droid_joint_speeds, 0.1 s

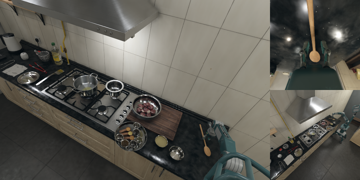R joints -9 44 72 0 64 -16, 633 99 918, 0 0 -100, 42 -91 0, 32. Base. Camera -262 401 2038, 66 30 -69, 49 -87 9

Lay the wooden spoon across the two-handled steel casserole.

[-0.02, 0.06, -0.07, 0.00, 0.01, 0.04, 0.54, 0.000, 0.000, 0.00]
